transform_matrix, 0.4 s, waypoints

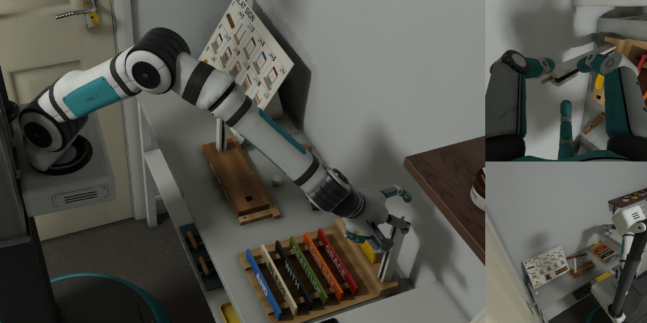R 714 -390 242, 70 5 -71, -47 78 -41, 82, tips 0 -37 146, 35 -11 147, 42 58 147, -23 32 147, -68 -22 147. Base. Camera 55 -1212 1360, 26 68 -69, 95 -32 4
matrix: -0.532 -0.473 0.702 0.714 -0.627 0.778 0.050 -0.390 -0.570 -0.414 -0.710 0.242; gripper: 0.082; thumb: 0.000 -0.037 0.146; index: 0.035 -0.011 0.147; middle: 0.042 0.058 0.147; ring: -0.023 0.032 0.147; little: -0.068 -0.022 0.147
base: 0.000 0.000 0.000

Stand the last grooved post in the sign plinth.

matrix: -0.526 -0.477 0.704 0.745 -0.629 0.775 0.056 -0.387 -0.573 -0.414 -0.708 0.212; index: 0.035 -0.012 0.147; middle: 0.042 0.058 0.146; ring: -0.023 0.031 0.147; little: -0.069 -0.022 0.147
